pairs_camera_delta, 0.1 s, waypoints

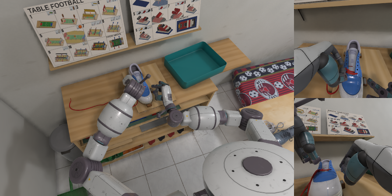R 44 -71 1175, -59 -37 72, 28 -93 -24, 0, tips 29 54 100, 26 59 154, 9 55 93. L -65 -74 1160, 32 22 92, 73 56 -39, 1, tips 25 -43 133, 27 -74 135, 8 -54 93. Base. Camera 1826, 0 -54 -84

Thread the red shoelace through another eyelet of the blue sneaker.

R: position x=+0 y=+0 z=+0 rotation rx=+0.2 ry=-0.1 rz=-0.1 thumb thumb_x=+1 thumb_y=+1 thumb_z=+1 index index_x=+0 index_y=+0 index_z=+0 middle middle_x=+0 middle_y=+0 middle_z=+1 | L: position x=+0 y=-3 z=+1 rotation rx=-0.5 ry=-1.9 rz=+11.3 grip=-1 thumb thumb_x=+0 thumb_y=+0 thumb_z=+0 index index_x=+0 index_y=+0 index_z=+0 middle middle_x=+1 middle_y=+0 middle_z=+0 | base forward=+0 left=+0 turn_left=+0.0
